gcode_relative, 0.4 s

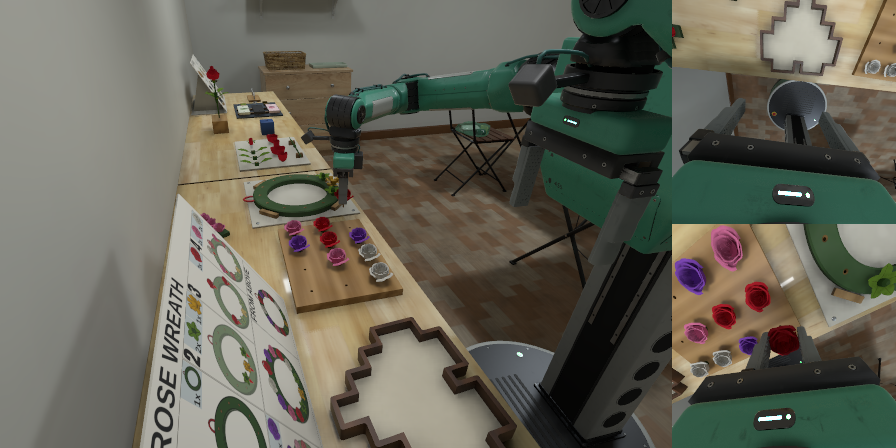R 508 -341 107, 1 0 -100, -27 -96 0, 39. L 409 199 326, 0 0 -100, 0 -100 0, 110. Camera 715 477 520, -19 -84 -51, -98 22 1

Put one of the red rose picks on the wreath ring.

T1 G91 G1 X63.0 Y-64.7 Z12.4 A0.1 B0.0 C0.5 S34.7
